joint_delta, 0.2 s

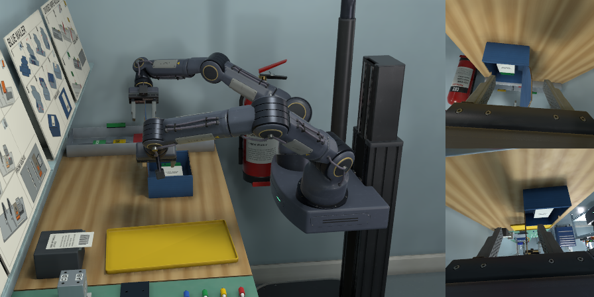R joints 16 58 -33 31 -124 -108 64, 608 -333 950, 3 77 -63, -100 3 -2, 62. L joints 24 46 39 72 -1 67 -85, 572 108 947, 0 -72 -70, 100 0 0, 84. Torso joints 437. Base. Camera 585 1734 1641, -12 -92 -37, -99 13 0

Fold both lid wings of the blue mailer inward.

R492521503463506498529500 L472546497424498524501478 B500500500
